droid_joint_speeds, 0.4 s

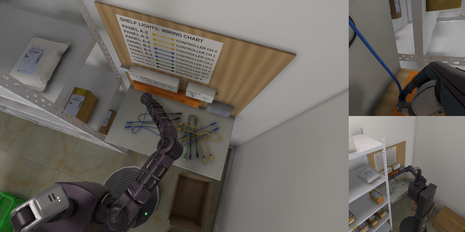R joints 97 23 -129 75 141 -4 -93, 654 -30 949, 68 -1 -73, 1 100 0, 2, tips 11 28 104, 14 48 106, 6 38 55, -8 36 49, -18 34 45. Torso joints 696. Base. Camera 250 -314 1977, 31 10 -94, 31 -95 1

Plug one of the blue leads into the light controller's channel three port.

[-0.02, -0.03, -0.05, 0.02, -0.04, 0.19, 0.00, 1.00, 0.000, 0.000, 0.000, 0.000, 0.000, 0.000, 0.000, 0.000, 0.000, 0.000, 0.000, 0.000, 0.000, 0.000, 0.000, 0.000, 0.000, 0.000, 0.000]
